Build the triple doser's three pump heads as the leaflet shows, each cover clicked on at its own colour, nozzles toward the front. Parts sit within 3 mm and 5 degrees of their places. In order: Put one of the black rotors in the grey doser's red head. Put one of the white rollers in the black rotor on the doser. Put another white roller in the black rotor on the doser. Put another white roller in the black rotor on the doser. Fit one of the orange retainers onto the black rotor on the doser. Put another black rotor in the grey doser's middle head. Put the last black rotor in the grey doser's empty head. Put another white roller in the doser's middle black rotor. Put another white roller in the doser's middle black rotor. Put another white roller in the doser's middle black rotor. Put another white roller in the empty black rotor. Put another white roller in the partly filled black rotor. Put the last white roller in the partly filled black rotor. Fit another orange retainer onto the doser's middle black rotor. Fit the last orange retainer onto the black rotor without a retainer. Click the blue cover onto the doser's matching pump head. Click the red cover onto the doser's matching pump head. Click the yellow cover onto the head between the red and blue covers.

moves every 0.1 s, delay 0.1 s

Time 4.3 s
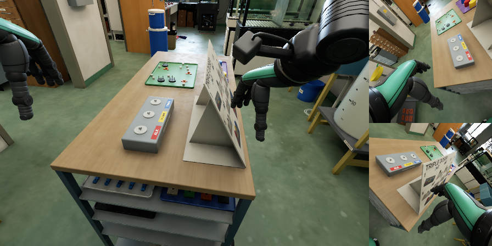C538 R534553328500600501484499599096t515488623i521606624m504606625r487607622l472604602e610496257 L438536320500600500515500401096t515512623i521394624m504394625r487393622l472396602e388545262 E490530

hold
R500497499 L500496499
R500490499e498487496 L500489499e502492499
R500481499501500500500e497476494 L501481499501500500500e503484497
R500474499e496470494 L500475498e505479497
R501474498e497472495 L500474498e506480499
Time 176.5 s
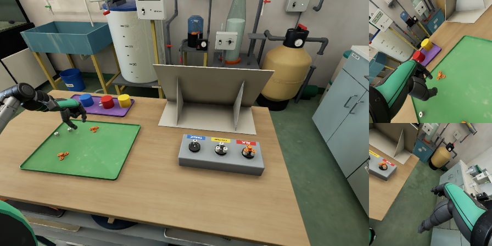C541 R602565290500600500531500595096t515488623i521606624m504606625r487607622l472604602e614509184 L391614385502600502462503407015t515474624i515432626m506457574r490460566l479461559e393572280 E517539

L464517509501489501500
L473519507500493501500
L486516504
L496513502
L500507501
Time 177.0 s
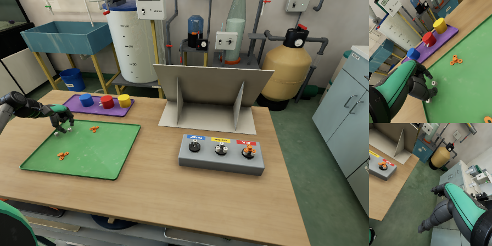C542 R602565290500600500531500595096t515488623i521606624m504606625r487607622l472604602e614509184 L376623389501600503476503403015t515474624i515432626m506457574r490460566l479461559e396569287 E517539

hold
hold
L501500500500499500500
hold
hold
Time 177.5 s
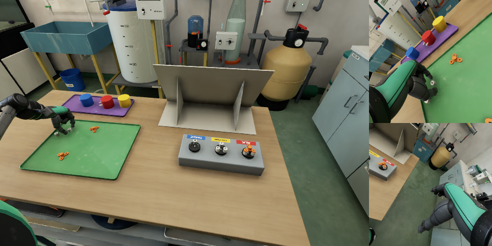C541 R602565290500600500531500595096t515488623i521606624m504606625r487607622l472604602e614509184 L376624390501600503476503403015t515474624i515432626m506457574r490460566l479461559e397570288 E517539

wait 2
L500501500t500495500i500507500
L500502500
Lt500495500i500507500
Lt500496500i501507500
Lt500496500i501507500
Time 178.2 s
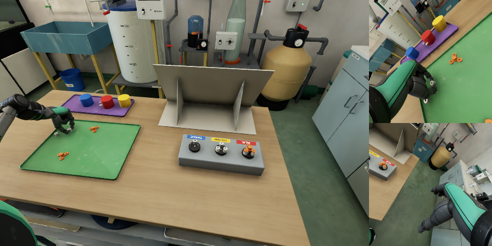C541 R602565290500600500531500595096t515488623i521606624m504606625r487607622l472604602e614509184 L376624390501600503476503403006t515469624i515439626m506457574r490460566l479461559e397570288 E517539

Lt500496500i501507499
Lt500498499i500504498
Lt501494498i501507497m500500498r500500498l500500499
Lt501493498m501500497r500500497l500500497
L500499500t501492498
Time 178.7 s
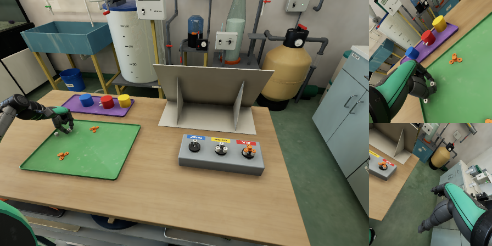C541 R602565290500600500531500595096t515488623i521606624m504606625r487607622l472604602e614509184 L376624390501600503476503403003t515468624i516444625m506457573r490460565l479460559e397570288 E517539

L500494500t501493498m500500497r500500497
L502489499501501500500m500500497r500500497l500499498
L511484497
L522482493500501500500m500500497r500499498l500499498
L534481490500502500500
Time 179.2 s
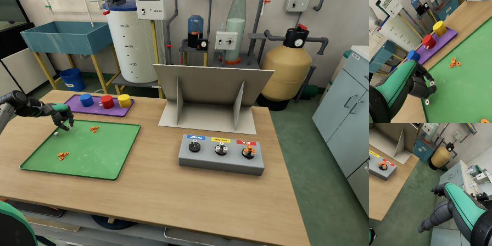C541 R602565290500600500531500595096t515488623i521606624m504606625r487607622l472604602e614509184 L380619389501600504476504403003t515468624i516444625m506456569r490460561l478460555e396570285 E517539

L544482488500502499500
L549485486499502499500r500499499
L550487486499503499500
L550487486500503499500
L550488486500503499500
